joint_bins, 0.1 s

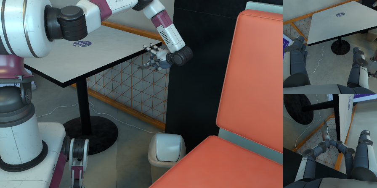R joints 131 43 -49 91 -87 99 16, 471 -562 781, 73 52 -44, 36 24 90, 0, tips 0 -7 143, 23 86 142, 0 7 146, -23 86 142. L joints 153 22 -62 112 -98 105 89, 496 454 942, 64 -66 -38, -77 -58 -28, 126, tips 0 76 145, 23 -74 147, 0 -74 147, -23 -74 147. Torso joints 94. Camera -817 -440 1334, 86 -5 -50, -5 -100 1

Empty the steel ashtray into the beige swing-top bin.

117 137 136 120 128 126 124 0 128 128 128 128 128 128 128 128 128 128 128 128 128 128 128 128 128 128 128 255 128 128 128 128 128 128 128 128 128 128 128 128 128
